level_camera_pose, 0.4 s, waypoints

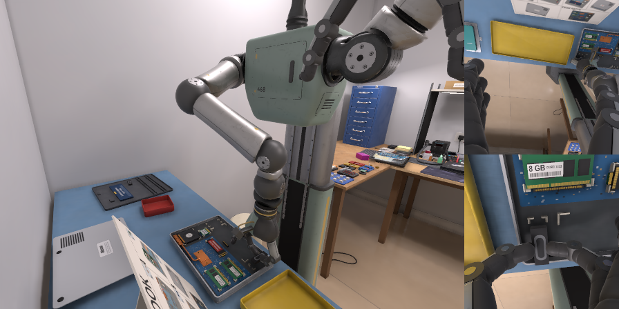R 87 450 501, -5 100 6, -61 -7 79, 11, tips 0 -17 129, 23 88 140, 0 12 131, -23 93 137. L 151 -31 254, 0 100 0, -64 0 77, 126, tips 0 76 145, 23 -74 147, 0 -74 147, -23 -74 147. Base. Camera 482, 1 28 96, 100 -3 0
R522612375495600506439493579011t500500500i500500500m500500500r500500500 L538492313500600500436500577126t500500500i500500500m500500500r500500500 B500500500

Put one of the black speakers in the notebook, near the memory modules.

R521615375495600506439493579000t500503499m500494497
